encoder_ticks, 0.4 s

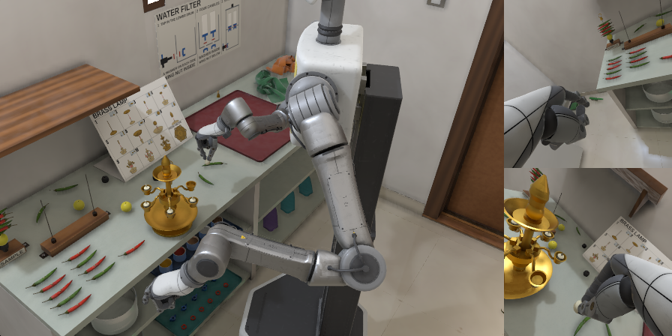R joints 11 22 -58 128 -15 -100 67, 435 -92 198, 1 0 -100, 99 -13 1, 0, tips 17 44 135, 17 60 136, 7 48 72, -10 46 63. L joints -31 39 20 126 39 -63 12, 344 563 203, 0 0 -100, -99 -17 0, 0, tips 27 -85 102, 31 -119 131, 6 -43 70, -11 -41 64. Torso joints 914. Base. Camera 26 1246 1189, 14 -79 -60, -98 -20 2
2168,2303,1389,3504,1875,905,2809,0,17,44,135,17,60,136,7,48,72,-10,46,63,1696,2492,2270,3482,2488,1331,2185,0,27,-85,102,31,-119,131,6,-43,70,-11,-41,64,914,0,0,2048

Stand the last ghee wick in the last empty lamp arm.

2238,2204,1353,3387,1887,919,2812,0,15,51,133,18,53,133,7,48,72,-10,46,63,1696,2491,2269,3483,2486,1331,2185,0,27,-85,103,31,-118,131,6,-43,69,-11,-41,65,915,0,0,2048
